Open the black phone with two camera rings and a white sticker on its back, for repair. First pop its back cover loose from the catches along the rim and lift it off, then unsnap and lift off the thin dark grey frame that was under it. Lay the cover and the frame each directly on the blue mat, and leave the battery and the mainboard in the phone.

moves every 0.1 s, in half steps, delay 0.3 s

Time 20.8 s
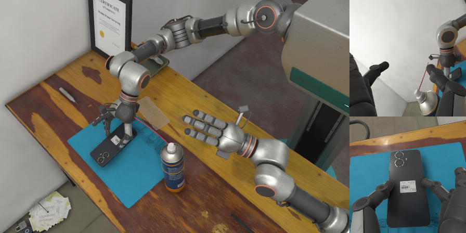C554 R441724398463580453433512574057t500462644i523591638m500536646r477591638e497699498 L504669370410475535501580560075t500547645i523399630m500455646r477399630e622718312

R519404521478512474500t500519496i500498501m500470491r500498501
R524408516480512473500t500520496m500469491
R529410510480512473500t500521495i500498501m500467490r500498501
R533412507480512473500e493492495
R540416502480510471500t500523495i500499501m500465489r500499501e492494489
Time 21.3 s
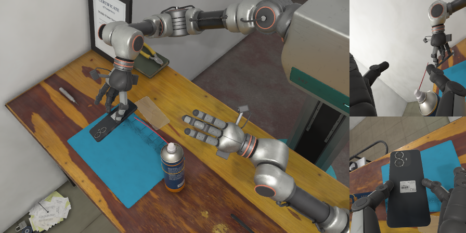C554 R445700404473577442446538575057t500462645i523589639m500536646r477589639e497693502 L504669370410475535501580560075t500547645i523399630m500455646r477399630e622718312

R547418495480510471500i500498501m500464488r500498501
R552416490482510471500t500524494m500463487
R559418485484508469500t500525493i500498501m500461486r500498501
R564424477484508471500
R569432470486508474500t500527493i500499501m500459485r500499501
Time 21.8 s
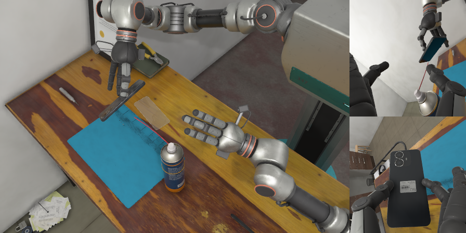C554 R456677404486571431468563571057t500462645i523587640m500536647r477587640e494689501 L504669370410475535501580560075t500547645i523399630m500455646r477399630e622718312

R576440463488506476500i500498501m500458484r500498501e480492460
R577452457491504478500t500528492m500457483
R576470451493502483500t500529491i500498501m500456482r500498501
R568488450492502487500t500530491m500455481 L498498502
R553506456496500489500t500531491i500498501m500454481r500499501 L490492511
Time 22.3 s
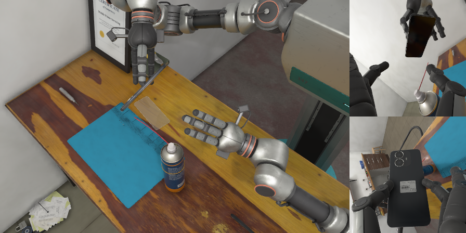C554 R475658397498564423491577564057t500462645i523585642m500536647r477585642e489685494 L504669371410475535501580560075t500547645i523399630m500455646r477399630e622718312

R540516466497500493500t500532490m500453479r500498501 L483486518
R526516476i500498501m500452479 L479484521
R517512484t500533489m500451478r500498501 L478484523
Rt500534489i500498501m500450477 L483486518
R502500498t500535488m500449476r500498501 L490490513
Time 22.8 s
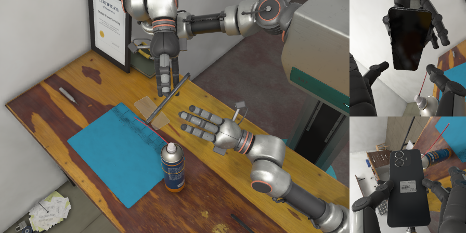C554 R491658384502561421500579561057t500462644i523583643m500536647r477582643e486686484 L500666374410474535501580560075t500547645i523399630m500455646r477399630e618717315

R500500500i500498501m500448475
Rt500536487i500498501m500447474r500498501
Rt500537487m500446473r500498501
L500500500
R500498500500502502500t500538486i500498501m500445471r500498501
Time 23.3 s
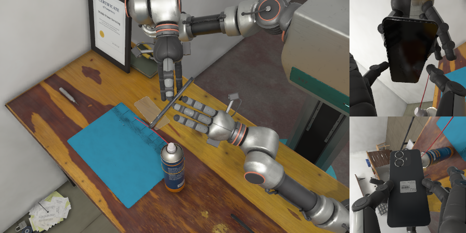C554 R492659383503560420500580560057t500462644i523580644m500536647r477580644e486687483 L498664377410475535501580560075t500547645i523399630m500455646r477399630e614717319

R502500500499512508500
R506500503500518514500
R508498503500518514500
R506498503500514510500
R502500502499508506500
R500500500
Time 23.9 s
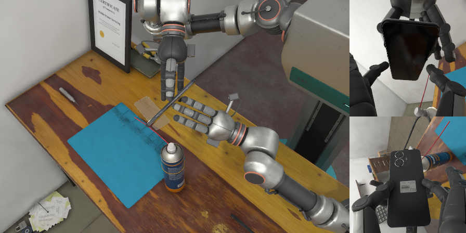C554 R492659384491560421500580560057t500462644i523579645m500536647r477578645e486685485 L498664377410475535501580560075t500547645i523399630m500455646r477399630e614717319

R500500500500500500500
hold
R500498500
Lt500496500m500504500
Lt500491500m500510500
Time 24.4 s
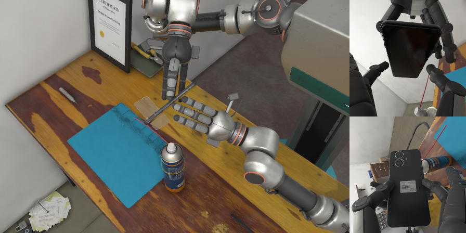C554 R493659384484560421500580560057t500462644i523578645m500536647r477578645e486683486 L498664377410475535501580560075t500547645i523399630m500455646r477399630e614717319

L500500502t500488500m500512500
Lt500489500m500512500
Lt500488500m500503500
Lt500499500i500499499m500503500r500499499
Lt500498499i500501500m500509499r500501500
hold
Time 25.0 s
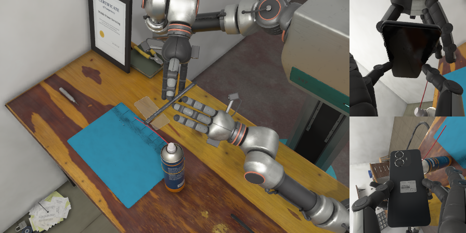C554 R493659384484560421500580560057t500463644i523578645m500537647r477578645e486683486 L498664377410474535501580560056t500537645i523399630m500463647r477399630e614717319

Li500501500r500501500
Ri500499500r500510494
Rr500521487 Lt500494499i500497498m500510498r500497498
Rr500521486 Lt500492499i500497497m500510498r500497497
Rr500517487 Lt500491499i500497498m500510498r500497498
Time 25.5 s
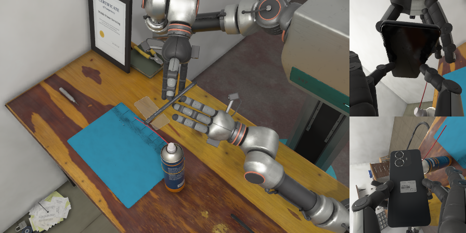C554 R493659384484560421500580560057t500463644i523578645m500537647r477579644e486683486 L498664377410475535501580560046t500533644i523404635m500470646r477404635e614717319

Lt500491499i500499499m500508499r500499499
Li500503502m500506499r500503502
Lt500498501i500496496m500493503r500496496
Lm500491503
Lt500498500i500494495r500494495
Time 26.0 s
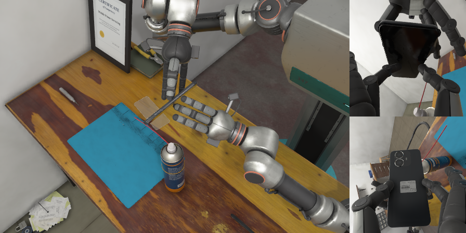C554 R493658384484559421500580560057t500462644i523577645m500536647r477602629e486683485 L498664377410475535501580560030t500530645i523402633m500482644r477402633e614717319

Lt500496500
L498498500
Lt500495499m500498500
Lt500494499
hold
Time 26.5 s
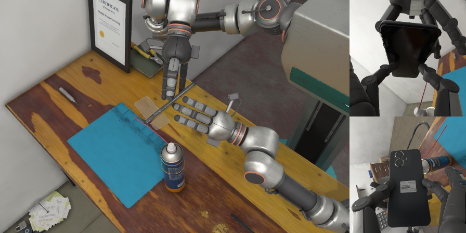C554 R493659384484559421500580560057t500462644i523577645m500536647r477603628e486683486 L498664377410475535501580560039t500531646i523397629m500475646r477397629e614717319

Lt500498499m500493501
Lt500505499m500486500
Lt500512499m500479500
Lt500513499m500479499
Lt500510499m500483499
Lt500505500m500496500
Lm500505500
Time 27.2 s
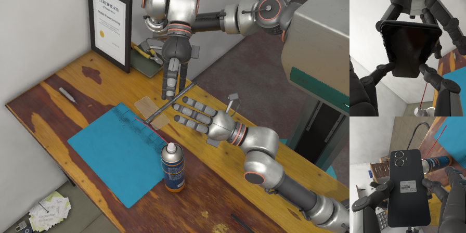C554 R493659384484559421500580560057t500462644i523577645m500537647r477603628e486683486 L498664377410475535501580560052t500534645i523397629m500465646r477397629e614717319

L500498500m500508501
hold
hold
Lt500499500
hold
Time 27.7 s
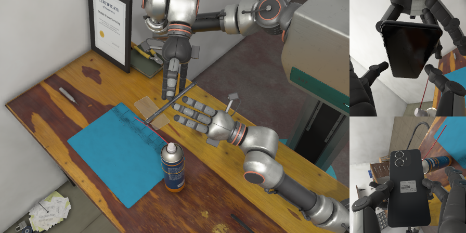C554 R493659384484560421500580560057t500463644i523577645m500537647r477603628e486683486 L497664377410475535501580560070t500544645i523397629m500455646r477397629e614717319

hold
Lt500496500m500504500
Lt500491500m500510500
Lt500488500m500512500
Lt500488500m500503500
Lt500495499i500501501m500510498r500501501
Lt500483495i500505505m500531490r500505505
Lt500469488i500506505m500551476r500506505
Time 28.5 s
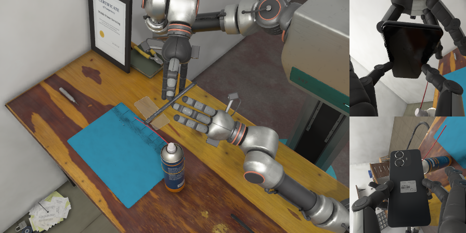C554 R493659384484560421500580560057t500463644i523577645m500537647r477603628e486683486 L497663377410474535501580560054t500535645i523397629m500464647r477397629e614717319

Lt500463484i500506505m500557469r500506505
Li500506505m500557470r500506505
Li500506505r500506505
Li500507505r500507505
Li500506504r500506504
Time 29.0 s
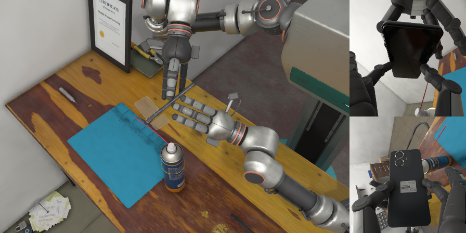C554 R493659384484560421500580560057t500463644i523577645m500537647r477603628e486683486 L497663377410474535501580560053t500534645i523403634m500463647r477403634e614717319

hold
R500498502 Li500505503r500505503
R497496504e500504498
R493494507 Li500505503r500505503
R491492509
R488490512
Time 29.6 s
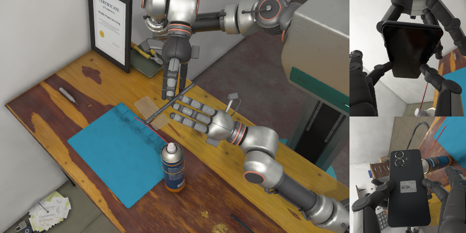C554 R493659384485560421500580560057t500463644i523577645m500537647r477603628e486683486 L497663377410474535501580560053t500534645i523411640m500463647r477411640e614717319

R490490513 Li500502501r500502501
R490490511
R488490512
R488492512 Lt500463485i500502501r500502501
R495496507
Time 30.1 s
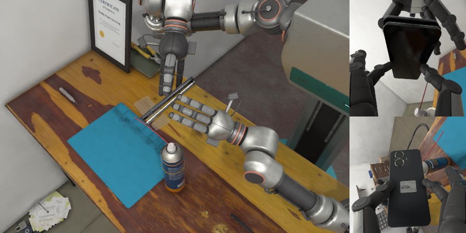C554 R490657386485559421500580560057t500462644i523577645m500536647r477603628e486683487 L497664377410475535501580560053t500534645i523416643m500463647r477416643e614717319

R500498502 L500498500
hold
hold
R490494511502500502500
R479490521501498504500
